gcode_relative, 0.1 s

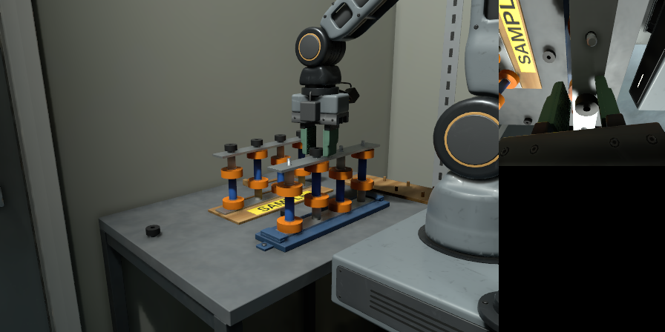R 340 36 1018, 0 0 -100, -98 -22 0, 33. Base. Camera -170 634 1182, 75 -62 -25, -64 -77 -3

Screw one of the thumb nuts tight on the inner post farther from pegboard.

G91 G1 X-4.7 Y9.0 Z0.1 A0.0 B0.0 C0.0 S32.1
